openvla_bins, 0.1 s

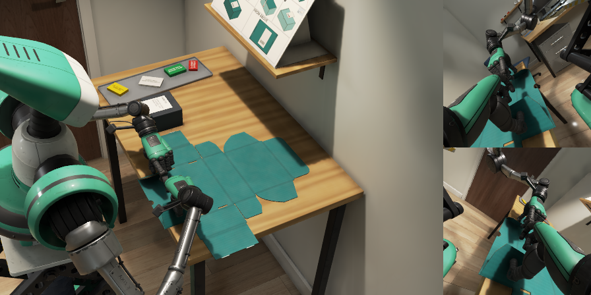R -147 158 1649, -16 52 84, -40 -81 43, 31, tips 16 15 108, 16 79 108, 6 44 74, -10 40 66, -21 39 60. L -195 95 1721, 14 89 43, -47 -32 82, 31, tips 16 -15 107, 16 -79 108, 6 -44 74, -10 -40 66, -21 -39 60. Base. Camera 1255, 2 -75 -66

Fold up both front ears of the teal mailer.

127 132 132 128 128 128 83 128 128 128 128 128 128 128 128 128 128 128 128 128 128 128 128 132 132 128 128 128 81 128 128 128 128 128 128 128 128 128 128 128 128 128 128 128 128 128 128
